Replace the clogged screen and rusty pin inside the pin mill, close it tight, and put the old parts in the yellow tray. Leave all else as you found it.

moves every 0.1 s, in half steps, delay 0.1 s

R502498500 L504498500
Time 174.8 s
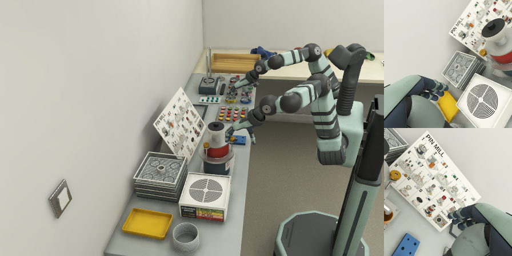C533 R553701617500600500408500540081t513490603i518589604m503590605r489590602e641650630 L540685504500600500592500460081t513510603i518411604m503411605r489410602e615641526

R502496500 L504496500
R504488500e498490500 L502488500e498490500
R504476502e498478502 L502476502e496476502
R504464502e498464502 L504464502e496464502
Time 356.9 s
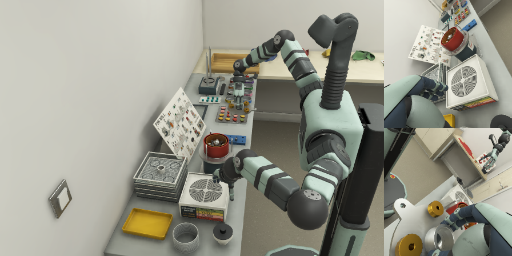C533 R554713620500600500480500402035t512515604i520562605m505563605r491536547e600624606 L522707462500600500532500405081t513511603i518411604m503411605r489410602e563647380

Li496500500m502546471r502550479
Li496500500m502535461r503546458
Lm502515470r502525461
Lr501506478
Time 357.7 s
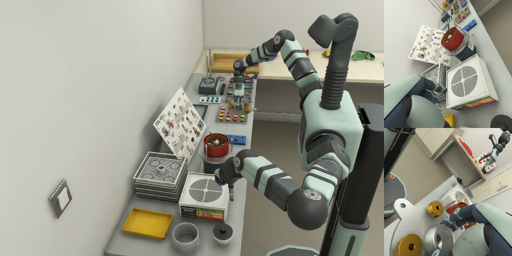C533 R554712620500600500480500402035t512515604i520562605m505563605r491536547e600624607 L522707462500600500532500405061t513511603i513412604m505463563r492466556e563647380

B524481501
B536472502
B543466502
B545465502
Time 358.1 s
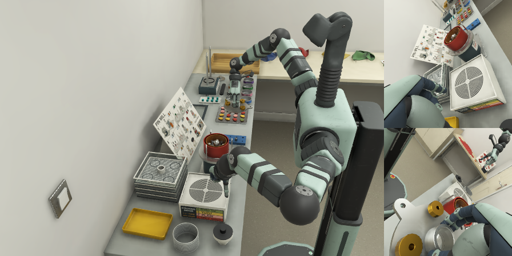C533 R545712629500600501480501402035t512515604i520562605m505563605r491536547e589625619 L514707471500600501532501405061t513511603i513412604m505463563r492466556e552647393

B541467501
B534473501
B522482501
B509493501
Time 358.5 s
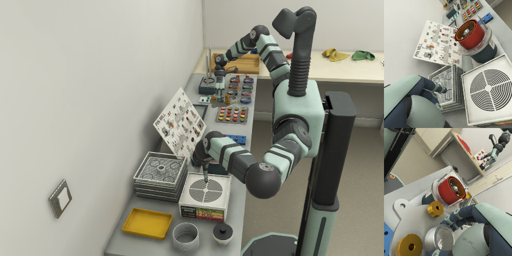C533 R530713647500600500481500402035t512515604i520562605m505563605r491536547e577623633 L499708489500600500532500405060t513511603i513412604m505463563r492466556e541647407

R509490487
hold
hold
hold
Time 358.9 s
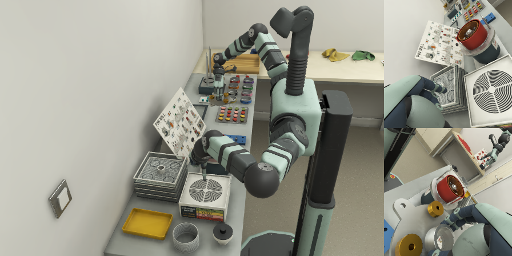C533 R531712645500600501481500402035t512515604i520562605m505563605r491536547e576624633 L500707487499600501533501406060t513511603i513412604m505463563r492466556e541647407

hold
hold
hold
hold
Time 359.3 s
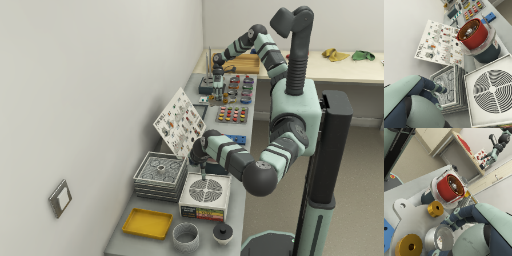C533 R530713647500600500481500402035t512515604i520562605m505563605r491536547e576624634 L499708489500600500533500405060t513511603i513412604m505463563r492466556e541647407

hold
hold
L503500514t500496501i500504501
L509500533t500493501i500507501
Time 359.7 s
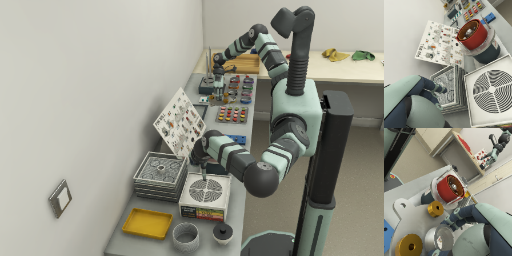C533 R530712646500600500481500402035t512515604i520562605m505563605r491536547e576624634 L499707488500600500533500406060t513511603i513412604m505463563r492466556e540647408

L518500559t500491501i500507501
L524500580i500501499
L530500600t500494500i500498498
L531498614t500495500i500496498
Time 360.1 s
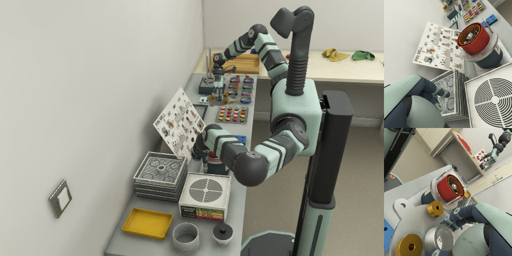C533 R530713646500600500481500402035t512515604i520562605m505563605r491536547e576624634 L502708502500600500533500406046t513501604i513423607m505463563r492466556e529638419

L534500619500500500500e425456616
L532500620i500502499
L533500617t500497500i500503500
L531498618t500491500i500509501m500500498r500500498
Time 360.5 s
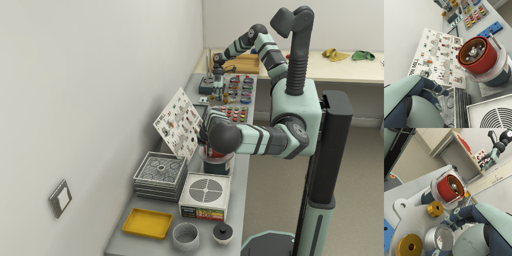C533 R530713647500600500481500402035t512515604i520562605m505563605r491536547e576624634 L508708528500600500533500405042t513497604i513422605m505463563r492466556e516629444

L533502617t500499500i500502500m500500499r500500499
Rt504531490 L533504617500502500500t500503500r500500501e483496634
L531512610m500500501r500500501e490508626
L528522598e497516615
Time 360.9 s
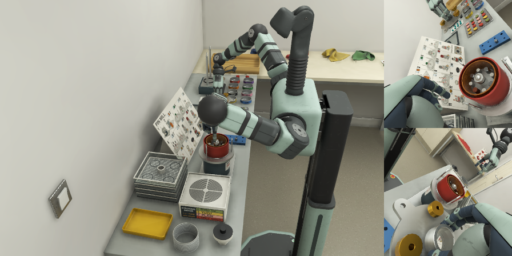C533 R530713647500600500481500402035t513515604i520562605m505563605r491536547e576624633 L515708554500600500532500405039t513496605i513425605m505463562r492466555e512627472

L522532580e499524597
L518540561502500502500e499534576
L512548539e495540555
L508554521
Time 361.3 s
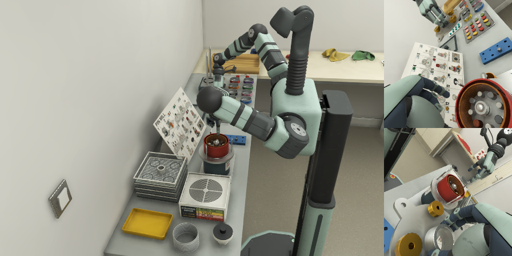C533 R530713647500600500481500402035t513515604i520562605m505563605r491536547e576624633 L519716570500600500532500405041t513497604i513424605m505463562r492466556e512633489

L505548508
L502534500
L502516496
hold
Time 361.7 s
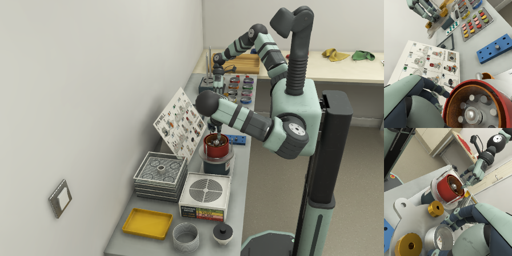C533 R530713647500600500481500402035t513515604i520562605m505563605r491536547e576624633 L519725572500600500532500405041t513497604i513424605m505463562r492466556e511638492

hold
L502498498
L502500498
L504510498
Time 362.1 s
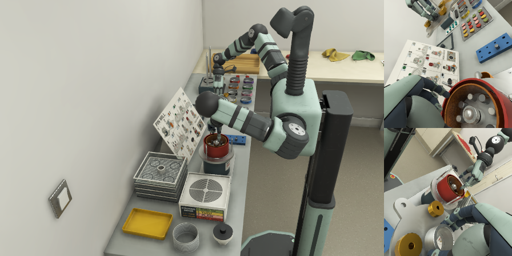C533 R530713647500600500481500402035t513515604i520562605m505563605r491536547e576624633 L519725572500600500532500405041t513497604i513424605m505463562r492466556e511638492

L504522498
L504528498
L504528496
L502524496
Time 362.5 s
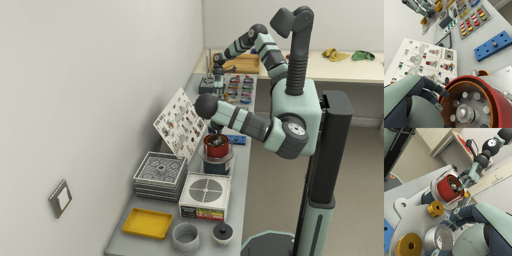C533 R530713647500600500481500402035t513515604i520562605m505563605r491536547e576624633 L520731572500600500532500405041t513497604i513424605m505463562r492466556e510641494

L502522498
L502512498
hold
hold
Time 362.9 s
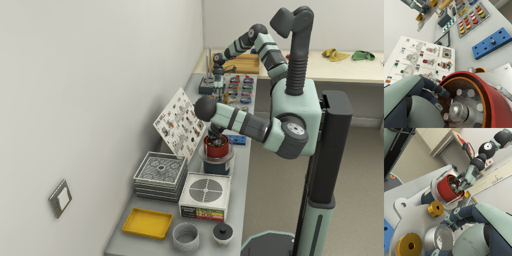C533 R530713647500600500481500402035t513515604i520562605m505563605r491536547e576624633 L520734572500600500532500405041t513497604i513424605m505463562r492466556e510644495

hold
hold
L502498496
L501498494
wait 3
Lt500503500i500497500
Lt500506500i500493500
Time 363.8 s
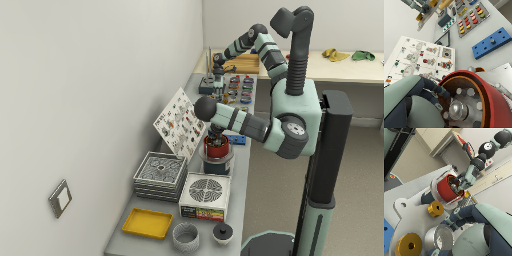C533 R530713647500600500481500402035t513515604i520562605m505563605r491536547e576624633 L520734572500600500532500405042t513498604i513424605m505463562r492466556e510643494

Rt502531490 Lt500509500i500491500
Lt500509499i500492499
Lt500509498i500494499
Lt500511497i500493498
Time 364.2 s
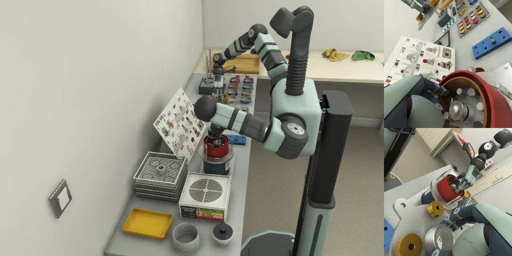C533 R530713647500600500481500402035t513515604i520562605m505563605r491536547e576624633 L520734572500600500532500405048t513502605i513418606m505463562r492466556e509643494

Lt499512497i500492498
Lt499513496i500491497
Lt500514495i500490496
Lt500515494i500489496
Lt500516494i500488496r500506500
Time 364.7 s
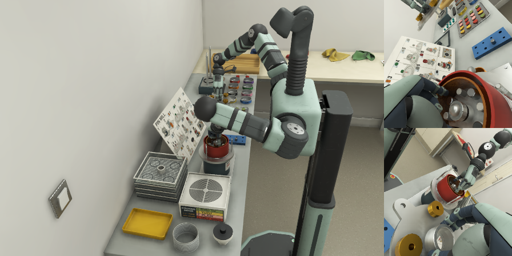C533 R530713647500600500481500402035t513515604i520562605m505563605r491536547e576624633 L520734572500600500532500405048t513502605i513418606m505463562r492466556e509644494

hold
Lr500505501
hold
hold
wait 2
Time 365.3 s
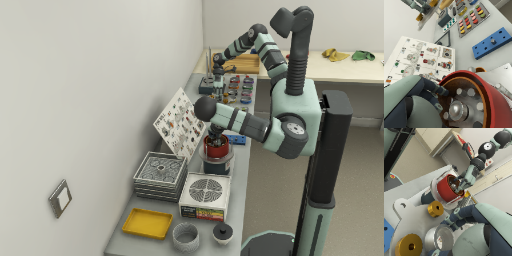C533 R530713647500600500481500402035t513515604i520562605m505563605r491536547e576624633 L520734572500600500532500405048t512502604i513418606m505463562r492473557e509644494

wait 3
L504484496
L504468496
L504454496
L502448498e505472489
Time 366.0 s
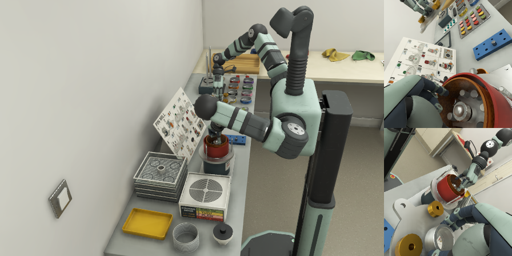C533 R530713646500600500481500402035t513515604i520562605m505563605r491536547e576624633 L520729572500600500532500405049t512503604i513419606m505463562r492473557e510640493

L502446498e507472489
L502446498e509470489
L502446498
L499446494500498500500
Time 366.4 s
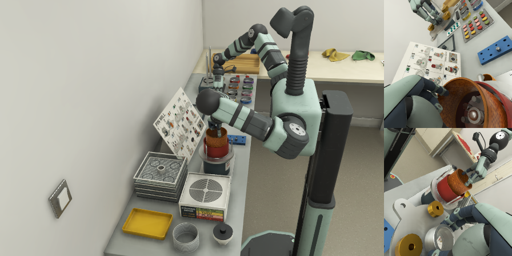C533 R530713647500600500481500402035t513515604i520562605m505563605r491536547e576624633 L520718572500600500532500405049t512503604i513419606m505463562r492473557e512633490

L488446481
L471446467500496500500
L446458445500492500500
L431474426500488500500
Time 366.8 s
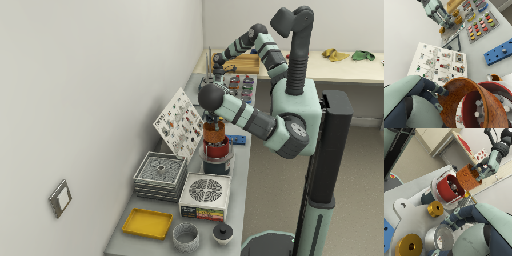C533 R530713647500600500481500402035t513515604i520562605m505563605r491536547e576624633 L513708566500600500535500406049t512503604i513419606m505463562r492473557e513627481

L420488415500486500500e488508413
L415494412500486500500
L413498412500488500500
L413496412500488500500
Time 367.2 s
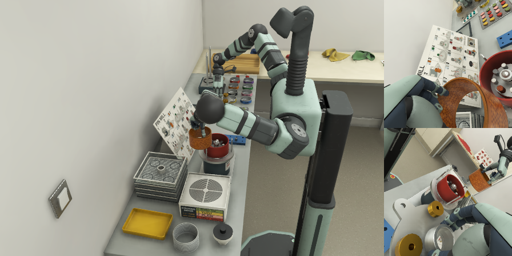C533 R530713646500600500481500402035t513515604i520562605m505563605r491536547e576624633 L493707546500600500545500411049t512503604i513419606m505463562r492473557e512628462

L413500414500486502500
L415506412500486502500
L415514414500488500500e500532442
L415524414502488500500
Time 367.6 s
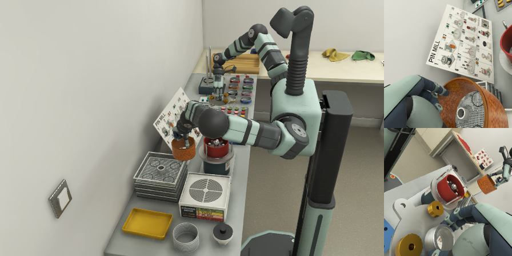C533 R530713647500600500481500402035t513515604i520562605m505563605r491536547e576624633 L477708530500600500552500415049t512503604i513419606m505463562r492473557e513633448

L418538416500486500500
L418544420500486500500
L420548421500486500500
L422550421500486502500
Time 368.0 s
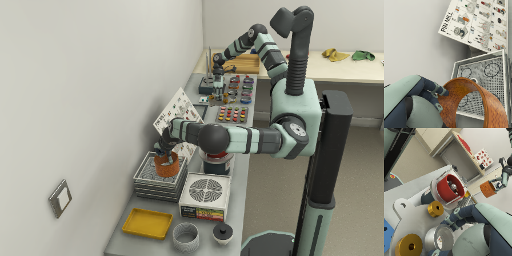C533 R530713647500600500481500402035t513515604i520562605m505563605r491536547e576624634 L457719511500600499562499421049t512503604i513419606m505463562r492473557e512640441

L424552421500486502500
L424554423502488502500
L427560427502488500500
L435562434500486500500
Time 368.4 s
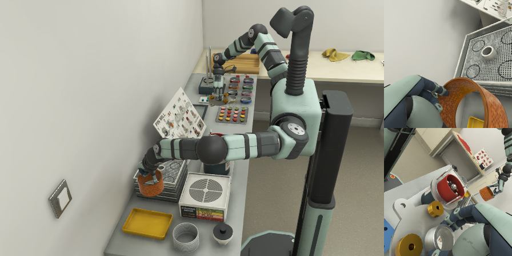C533 R530713646500600500481500402035t513515604i520562605m505563605r491536547e576624634 L443730497500600500568500426049t512503604i513419606m505463562r492473557e510649441

L449560449500486502500
L462558459500488502500
L471558471500490500500
L478560478500492500500
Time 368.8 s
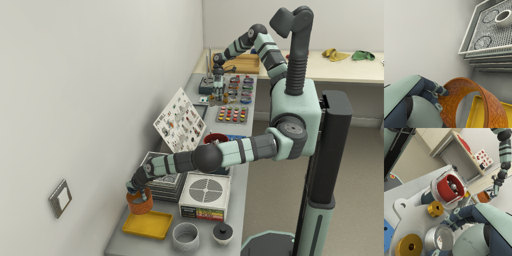C533 R530713646500600500481500402035t513515604i520562605m505563605r491536547e576624634 L434743487500600500574499433049t512503604i513419606m505463562r492473557e507659444

L489556487
L497548492
L502538498
L504530498
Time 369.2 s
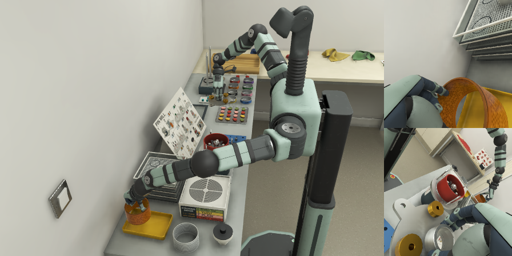C533 R530713646500600500481500402035t513515604i520562605m505563605r491536547e576624634 L432755486500600500575499434049t512503604i513419606m505463562r492473557e506667448

L504514500
L504504498
hold
hold
hold
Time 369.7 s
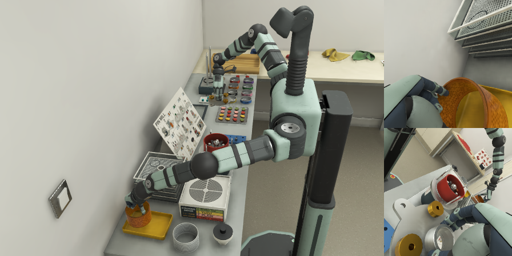C533 R530713646500600500481500402035t513515604i520562605m505563605r491536547e576624634 L432757486500600499575500434049t512503604i513419606m505463562r492473557e506669449

hold
L502498496
L502502496
L504506496
L504508498
L504508498
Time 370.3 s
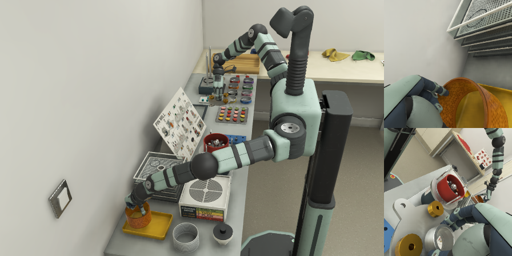C533 R530713647500600500481500402035t513515604i520562605m505563605r491536547e576624634 L432758486500600499575499434049t512503604i513419606m505463562r492473557e506670449

L502510498
L502510498
L504508498
L504508498
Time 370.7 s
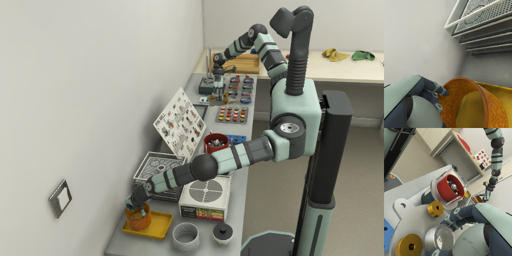C533 R530713647500600500481500402035t513515604i520562605m505563605r491536547e576624634 L432760486500600499575500434049t512503604i513419606m505463562r492473557e506672450

L504508498
L504508500
L502508498
L502510498
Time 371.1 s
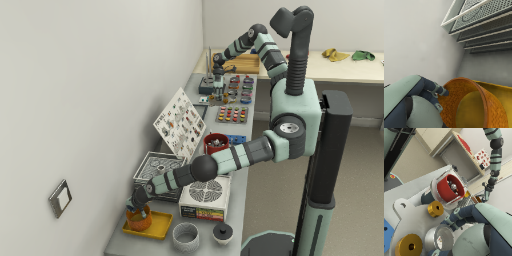C533 R530713646500600500481500402035t513515604i520562605m505563605r491536547e576624634 L432763486500600499575499434049t512503604i513419606m505463562r492473557e506674451

L502510498
L504508498
L502506498
L504508498
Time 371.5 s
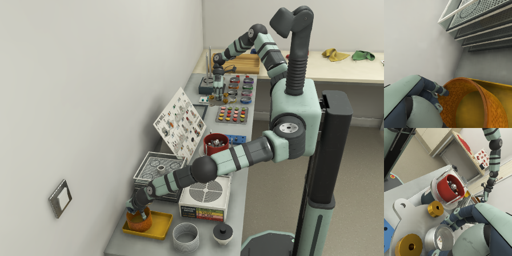C533 R530713647500600500481500402035t513515604i520562605m505563605r491536547e576624634 L432765486500600499575500434049t512503604i513419606m505463562r492473557e506676452

L504504498502500500500
L504498498500500500500
L502496498500500500500
Rt504531490i497484496m501484495
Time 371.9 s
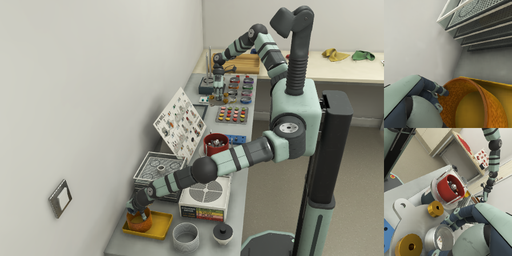C533 R530713646500600500481500402035t513515604i520562605m505563605r491536547e576624634 L432765486500600500575500434049t512503604i513419606m505463562r492473557e506676453

hold
L504498498
hold
Lt500511497i500496499r500496499
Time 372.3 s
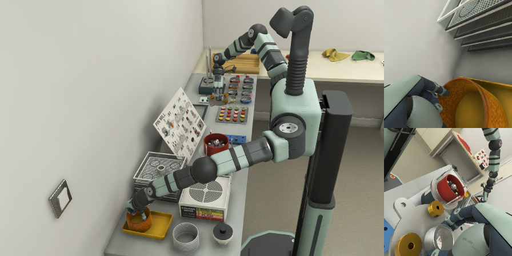C533 R530713647500600500481500402035t514515605i519562605m506563605r491536547e576624634 L432766486500600500575500434049t512503604i513419606m505463562r492473557e506676452

Lt500496500i500501499r500494499
Lt500492501i500503499
Lt500488501i500506499r500497500
Lt500488500i500509499
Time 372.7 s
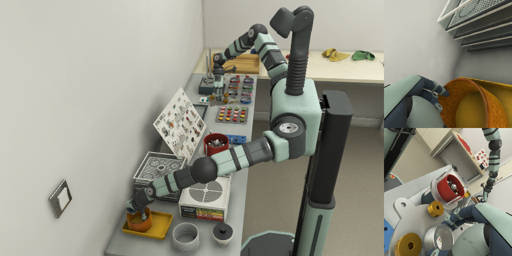C533 R530713647500600500481500402035t514515605i519562605m506563605r491536547e576624634 L432765486500600500575500434040t512496605i513424606m505463562r492467556e506676452

L504488496t501490500i500510500
L504474496t500491500i500510500
L504458496t500491500i500511500
L504450498t500492500i500511500
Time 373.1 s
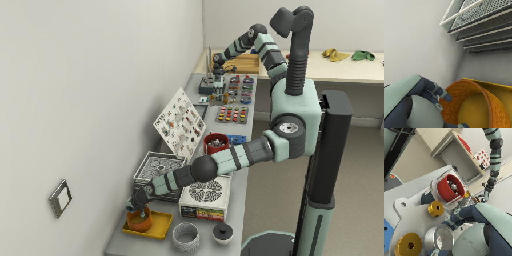C533 R530713647500600500481500402035t514515605i519562605m506563605r491536547e576624634 L432760485500600500575500434020t512483605i513438605m505463562r492466556e506672450

Rt502531489m499485494 L510442503t500496500i500505500
L519434512500502500500t500497500i500504500
L533434525500504500500t500498499i500504499
L544442538500508500500t502480494i503521493m500500498r500500498
